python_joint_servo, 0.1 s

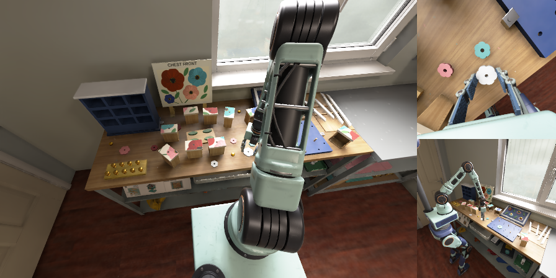R joints 17 43 -7 121 17 17 -8, 401 -156 23, 0 0 -100, -50 -86 0, 53. Torso joints 374. Base. Head -8 54. Camera -8 125 740, 58 -8 -81, -14 -99 0
arm.servo_j([0.292, 0.752, -0.123, 2.105, 0.297, 0.298, -0.139])
arm.gripper.move(0.053)
torso.move(0.374)
base.move(0.000, 0.000, 0.000)
head.move(-0.136, 0.943)

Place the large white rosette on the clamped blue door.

arm.servo_j([0.286, 0.700, -0.144, 2.110, 0.283, 0.347, -0.136])
arm.gripper.move(0.046)
